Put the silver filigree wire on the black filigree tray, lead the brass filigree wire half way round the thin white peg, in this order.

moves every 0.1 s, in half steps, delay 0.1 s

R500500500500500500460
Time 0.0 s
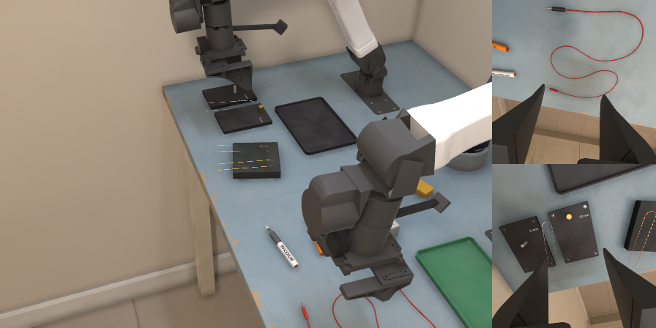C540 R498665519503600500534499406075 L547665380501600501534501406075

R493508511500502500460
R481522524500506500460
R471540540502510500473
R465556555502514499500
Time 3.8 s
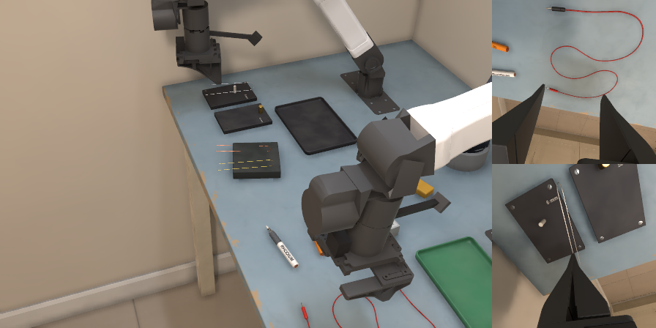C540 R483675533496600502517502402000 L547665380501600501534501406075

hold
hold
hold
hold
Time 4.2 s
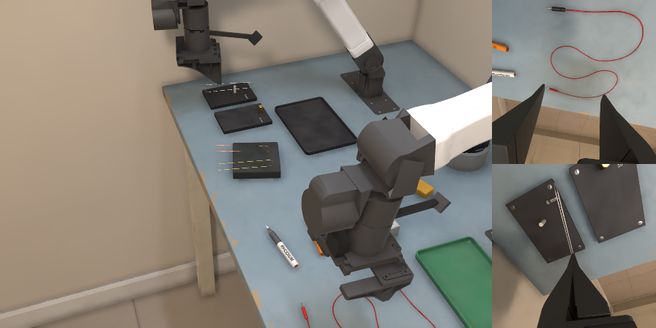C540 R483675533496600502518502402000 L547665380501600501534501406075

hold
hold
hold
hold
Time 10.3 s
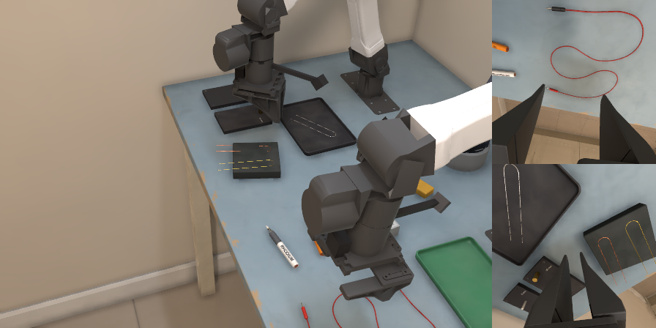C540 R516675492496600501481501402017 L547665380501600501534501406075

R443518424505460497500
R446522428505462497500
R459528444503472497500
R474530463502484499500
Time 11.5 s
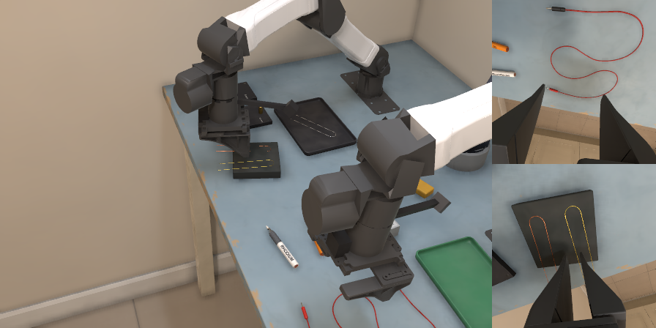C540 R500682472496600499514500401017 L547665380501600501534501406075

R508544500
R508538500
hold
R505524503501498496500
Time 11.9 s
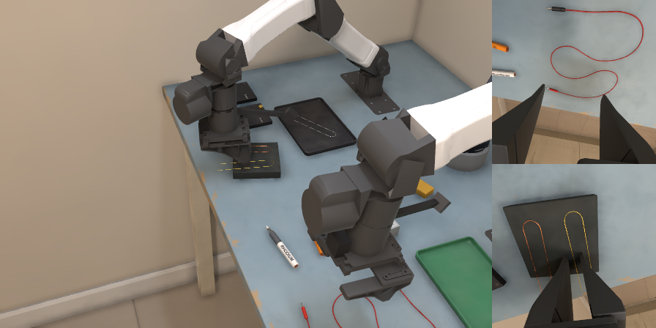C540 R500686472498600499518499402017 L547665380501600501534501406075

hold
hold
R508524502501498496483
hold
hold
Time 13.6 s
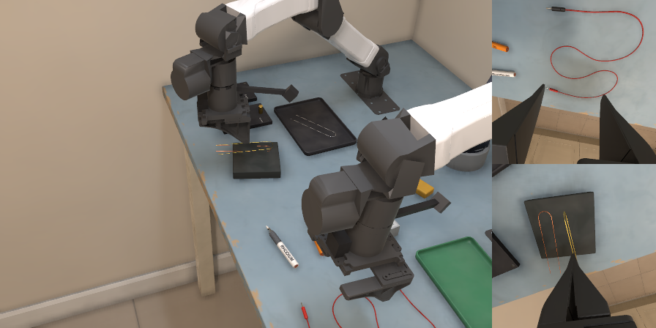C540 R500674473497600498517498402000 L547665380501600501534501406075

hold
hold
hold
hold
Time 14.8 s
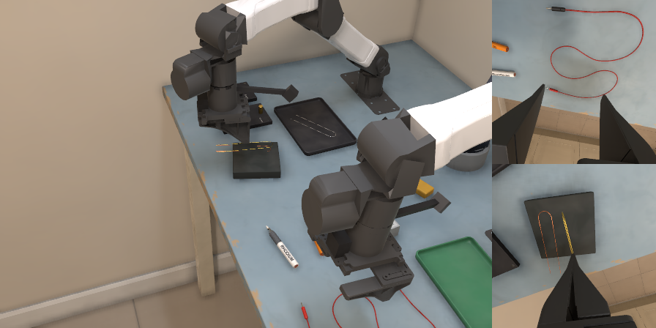C540 R500674473497600498517498402000 L547665380501600501534501406075

hold
hold
hold
hold
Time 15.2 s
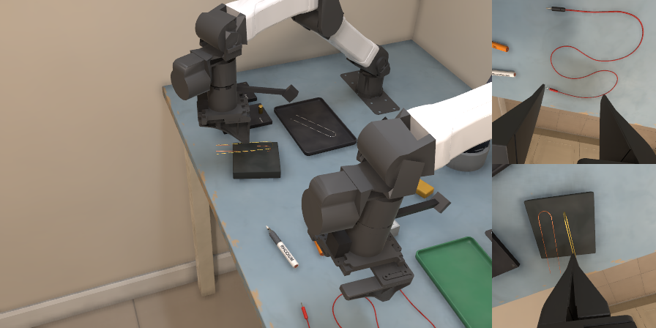C540 R500674473497600498517498402000 L547665380501600501534501406075

R490496524500498500500
R483490551500496502500
R478488585500494502500
R475484605500492502500
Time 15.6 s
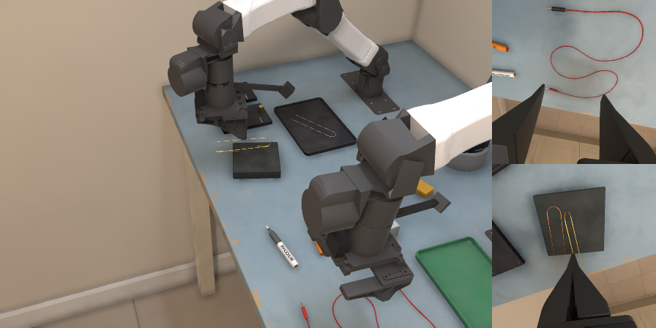C540 R498675479498600499519499402000 L547665380501600501534501406075

R471484612499492504500
R469486612501492504500
R471492612501492504500
R471498614501490502500
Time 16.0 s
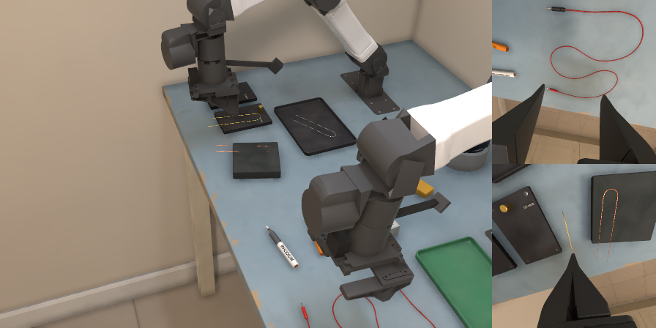C540 R493674500497600500524500403000 L547665380501600501534501406075

R471504621503490503500
R471508621503492503500
R474520617504492501500
R476528610502492499500
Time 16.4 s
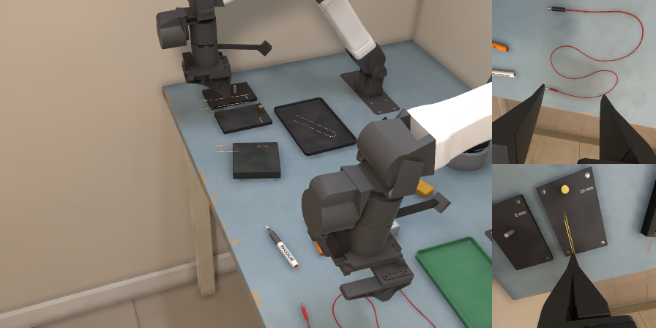C540 R487676522498600502529502404000 L547665380501600501534501406075

R479528590502492500500
R484524564502496499500
R493520537502498499500
hold
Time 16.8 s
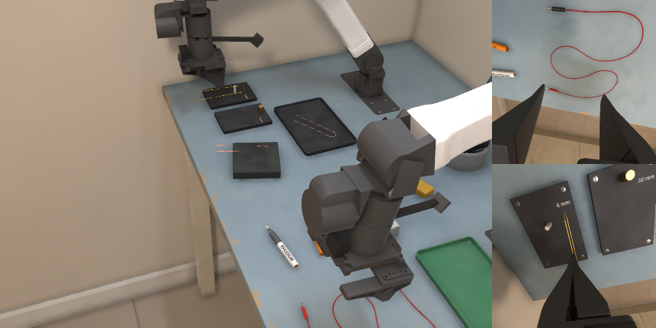C540 R484680536497600502533503406000 L547665380501600501534501406075

hold
R502512507
hold
hold
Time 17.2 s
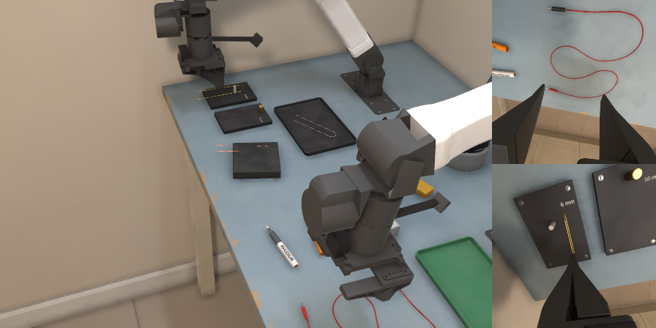C540 R483680537497600502533503406000 L547665380501600501534501406075

R494510515500500498500
R487510528500500500500
R482514539
R481518541
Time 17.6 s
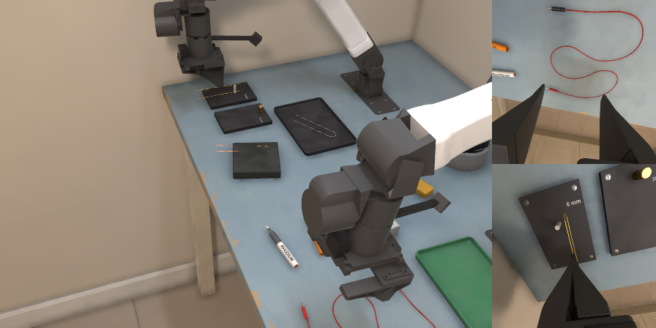C540 R483681540497600502533503406000 L547665380501600501534501406075

R488530532500500500500
R495538519500500498500
R502542509
R505540503
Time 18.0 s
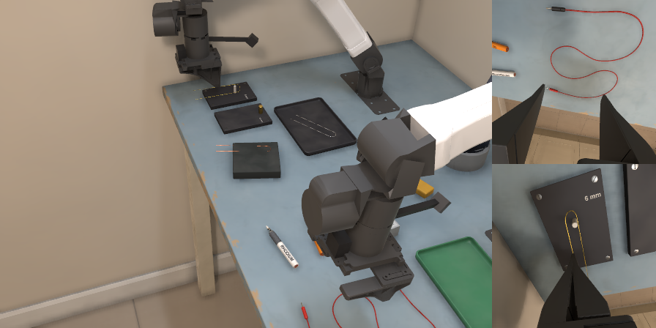C540 R481685545496600502533504406000 L547665380501600501534501406075

R508530502
R505520503
hold
hold
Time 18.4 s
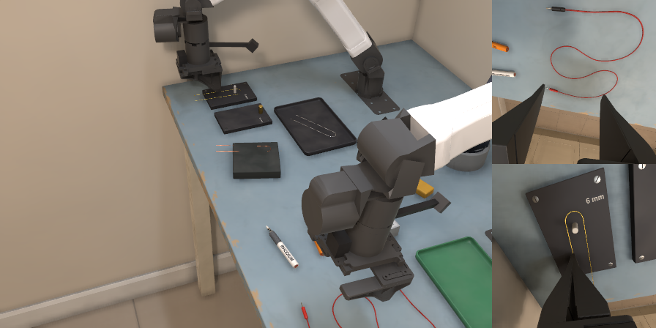C540 R481688545497600503533503406000 L547665380501600501534501406075

R493508496499500498500
R484506490
R480504489
R482502489
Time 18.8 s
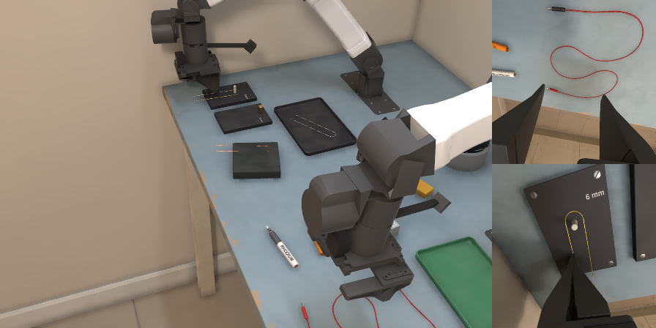C540 R480689544498600502533503406000 L547665380501600501534501406075

hold
hold
hold
R498504493500500500512
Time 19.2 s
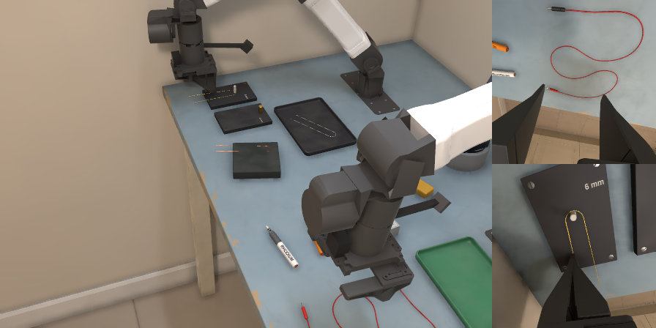C540 R478688543497600502532503405000 L547665380501600501534501406075

hold
R500506494499500498500
hold
R500500494
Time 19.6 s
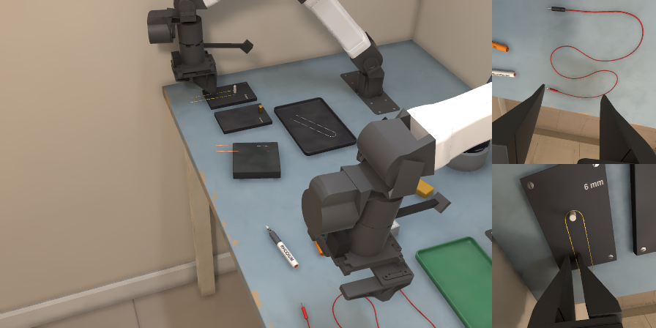C540 R478688543498600502532503405012 L547665380501600501534501406075

R497480495500500502500
R499456498499500504533
R505432497
R516412496
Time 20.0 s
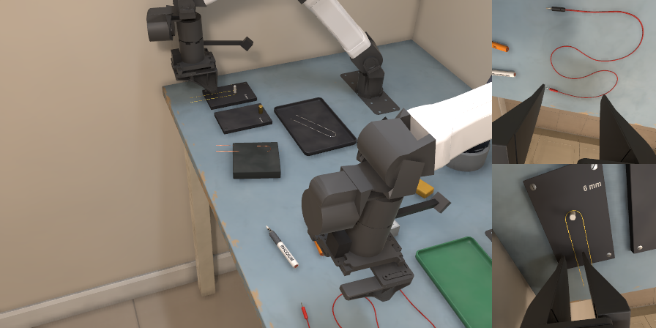C540 R479685543499600502532502405033 L547665380501600501534501406075

R531408500499500506500
R546416499499500504500
R550432498500500502500
R550454498
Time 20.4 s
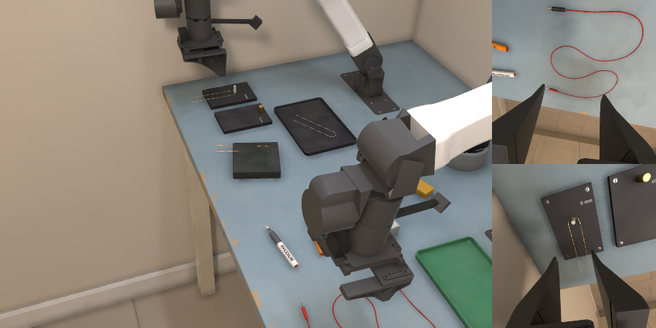C540 R485671544497600502533503405045 L547665380501600501534501406075

R535474499
hold
hold
R507494496
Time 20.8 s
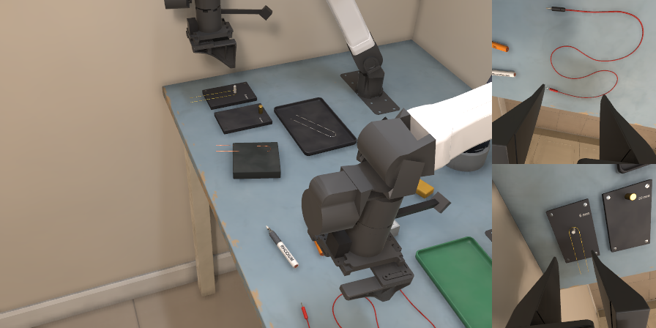C540 R489667544498600502532503405045 L547665380501600501534501406075

hold
hold
hold
hold
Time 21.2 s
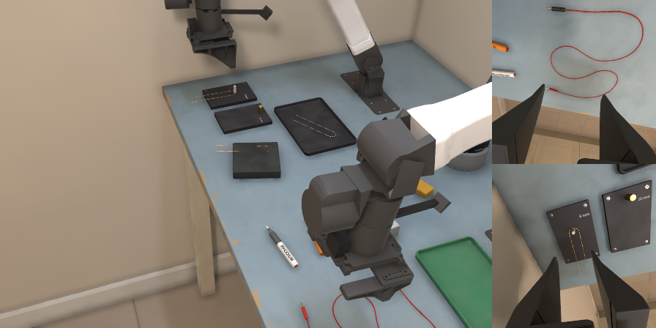C540 R490667544498600502532503405045 L547665380501600501534501406075

hold
hold
hold
hold
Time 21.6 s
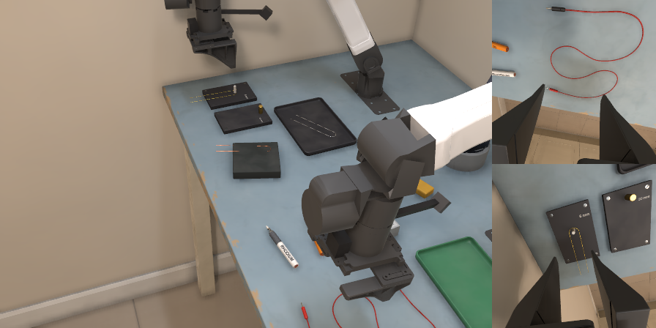C540 R490667544498600502532503405045 L547665380501600501534501406075

done
